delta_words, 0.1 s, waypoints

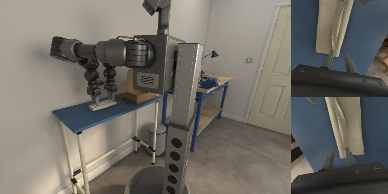R -267 370 1046, 0 100 0, -75 0 66, 34. L -356 370 941, 3 100 3, 75 0 -66, 34. Base. Camera 431, 1 31 95, 100 -3 0

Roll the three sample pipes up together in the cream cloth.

R left 9 down 16 away 8 tipaway 0 L left 10 down 16 away 8 tipaway 0 B500500499
